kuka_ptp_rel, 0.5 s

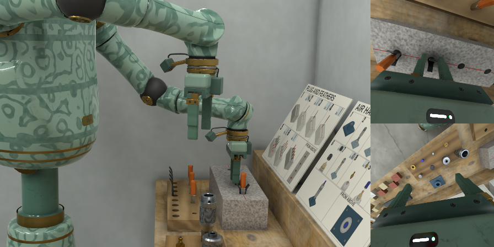R joints 96 29 -104 92 -114 94 -146, 471 -131 344, 0 0 -100, 0 100 0, 110. L joints 32 26 -28 66 69 -106 64, 479 324 112, 0 0 -100, -31 95 0, 30. Torso joints 558. Base. Camera 722 -1196 548, -25 95 -17, 96 26 3

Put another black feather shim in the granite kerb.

R: PTP_REL {A1 0.03, A2 0.02, A3 0.01, A4 0.14, A5 -0.03, A6 0.02, A7 0.12}
L: PTP_REL {A1 -6.99, A2 5.97, A3 2.59, A4 18.84, A5 9.13, A6 -12.12, A7 12.80}
